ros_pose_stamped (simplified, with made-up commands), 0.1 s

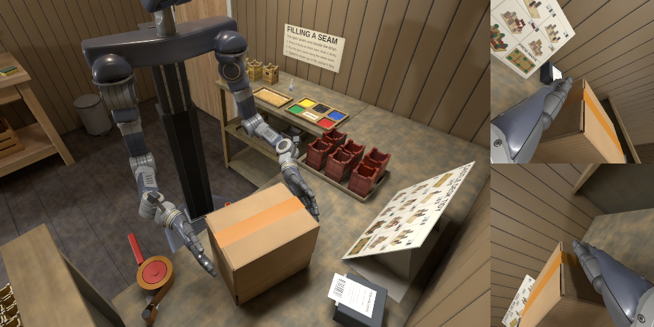R 594 -96 198, 40 92 1, 89 -39 -23, 30, tips 55 104 75, 27 144 97, 4 153 102, -18 145 97, -40 120 89. L 590 130 199, 43 -90 1, -88 -42 23, 30, tips 56 -104 74, 26 -143 97, 4 -153 102, -18 -145 98, -40 -123 85. Base. Camera 1026 -215 862, -66 32 -67, 47 88 -3
right_pose: {position: {x: 0.5942, y: -0.0963, z: 0.1981}, orientation: {x: -0.630, y: -0.313, z: -0.545, w: 0.456}}
right_gripper: {position: 0.0297}
right_thumb: {thumb_x: 0.0555, thumb_y: 0.1039, thumb_z: 0.0747}
right_index: {index_x: 0.0265, index_y: 0.1438, index_z: 0.0966}
right_middle: {middle_x: 0.0040, middle_y: 0.1533, middle_z: 0.1019}
right_ring: {ring_x: -0.0178, ring_y: 0.1450, ring_z: 0.0973}
right_little: {little_x: -0.0396, little_y: 0.1198, little_z: 0.0891}
left_pose: {position: {x: 0.5901, y: 0.1296, z: 0.1987}, orientation: {x: 0.635, y: -0.301, z: 0.553, w: 0.447}}
left_gripper: {position: 0.0296}
left_thumb: {thumb_x: 0.0558, thumb_y: -0.1037, thumb_z: 0.0741}
left_index: {index_x: 0.0265, index_y: -0.1432, index_z: 0.0967}
left_middle: {middle_x: 0.0043, middle_y: -0.1533, middle_z: 0.1020}
left_ring: {ring_x: -0.0176, ring_y: -0.1446, ring_z: 0.0978}
left_little: {little_x: -0.0398, little_y: -0.1230, little_z: 0.0848}
base: {forward: 0.0000, left: 0.0000, turn_left: 0.000}

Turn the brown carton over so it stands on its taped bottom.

right_pose: {position: {x: 0.5941, y: -0.0961, z: 0.1876}, orientation: {x: -0.630, y: -0.313, z: -0.545, w: 0.455}}
right_gripper: {position: 0.0294}
right_thumb: {thumb_x: 0.0559, thumb_y: 0.1037, thumb_z: 0.0751}
right_index: {index_x: 0.0269, index_y: 0.1434, index_z: 0.0975}
right_middle: {middle_x: 0.0041, middle_y: 0.1534, middle_z: 0.1018}
right_ring: {ring_x: -0.0179, ring_y: 0.1448, ring_z: 0.0976}
right_little: {little_x: -0.0398, little_y: 0.1220, little_z: 0.0859}
left_pose: {position: {x: 0.5903, y: 0.1300, z: 0.1877}, orientation: {x: 0.635, y: -0.301, z: 0.553, w: 0.447}}
left_gripper: {position: 0.0297}
left_thumb: {thumb_x: 0.0560, thumb_y: -0.1040, thumb_z: 0.0741}
left_index: {index_x: 0.0262, index_y: -0.1430, index_z: 0.0969}
left_middle: {middle_x: 0.0044, middle_y: -0.1535, middle_z: 0.1019}
left_ring: {ring_x: -0.0176, ring_y: -0.1447, ring_z: 0.0977}
left_little: {little_x: -0.0398, little_y: -0.1230, little_z: 0.0847}
